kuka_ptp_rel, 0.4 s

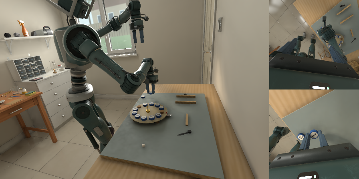R joints 36 31 -51 101 -134 100 11, 425 -161 64, 0 -1 -100, 63 -78 1, 29. L joints 109 0 -81 77 -74 103 -99, 410 -76 412, 0 0 -100, 0 -100 0, 110. Torso joints 472. Base. Camera 29 -1015 453, 29 89 -36, 93 -35 -13

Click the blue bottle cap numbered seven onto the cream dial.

R: PTP_REL {A1 0.20, A2 12.19, A3 -4.06, A4 11.32, A5 6.54, A6 -3.68, A7 -35.62}
R: GRIP(0.5)
L: PTP_REL {A1 0.03, A2 0.06, A3 0.04, A4 0.01, A5 0.03, A6 0.04, A7 -0.03}
